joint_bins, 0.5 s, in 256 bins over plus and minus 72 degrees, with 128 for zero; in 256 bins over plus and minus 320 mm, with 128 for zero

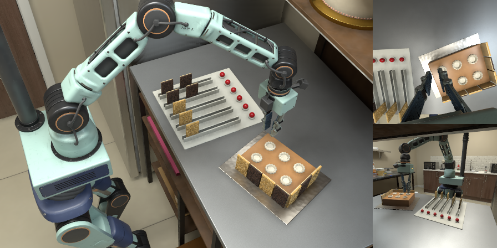R joints 4 42 -22 79 20 60 -44, 598 -176 134, 6 3 -100, 21 -98 -1, 22. Torso joints 386. Base. Camera 6 -821 1140, 27 58 -77, 91 -42 1

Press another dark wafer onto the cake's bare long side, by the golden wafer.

98 117 123 150 124 125 160 40 128 128 128 128
